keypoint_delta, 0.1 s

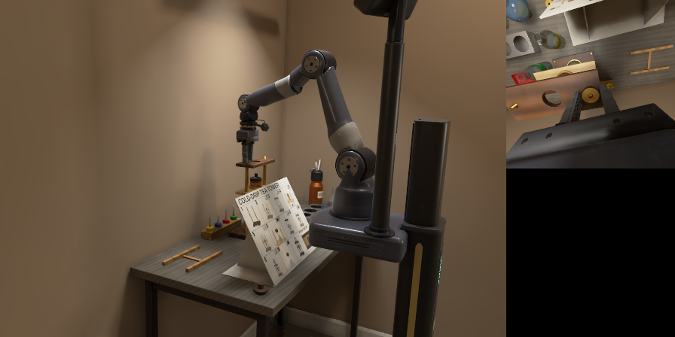R -15 285 1740, 0 100 0, -40 0 -92, 36. Base. Camera 614, 0 18 98, 100 -3 0

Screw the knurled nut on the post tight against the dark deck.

R499499500498501506503501494 B500500500
